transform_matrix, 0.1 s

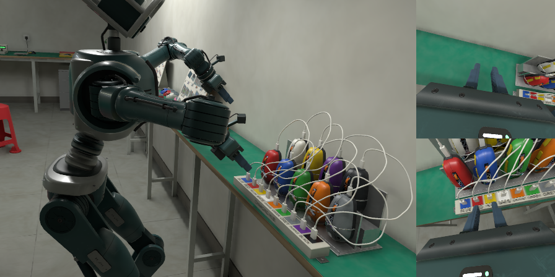R 433 -118 917, 68 18 -71, 26 -97 0, 28. L 426 241 1050, 69 18 -71, 25 -97 0, 26. Base. Camera 190 -1158 1307, 12 95 -28, 99 -10 7
right matrix: 0.689 0.256 0.678 0.433 0.182 -0.967 0.180 -0.118 0.701 0.000 -0.713 0.917; gripper: 0.028
left matrix: 0.683 0.252 0.686 0.426 0.180 -0.968 0.176 0.241 0.708 0.004 -0.706 1.050; gripper: 0.026
base: 0.000 0.000 0.000

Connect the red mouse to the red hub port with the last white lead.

right matrix: 0.691 0.256 0.676 0.428 0.182 -0.967 0.179 -0.156 0.700 0.000 -0.715 0.951
left matrix: 0.682 0.253 0.686 0.426 0.180 -0.968 0.177 0.241 0.708 0.003 -0.706 1.050
